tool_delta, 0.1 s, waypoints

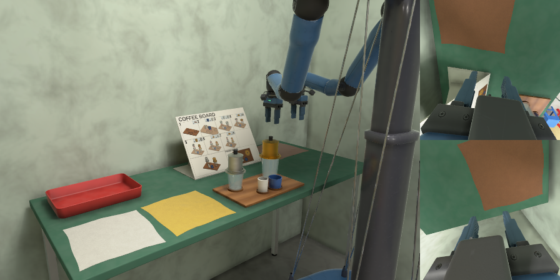R 483 355 1825, 0 100 -1, -50 1 86, 50. L 322 350 1711, 0 100 -1, 59 0 -81, 50. Base. Camera 552, 0 26 97, 100 1 0

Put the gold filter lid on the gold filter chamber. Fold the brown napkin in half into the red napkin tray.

R491580506499499487500 L549429510500500498500 B499500500
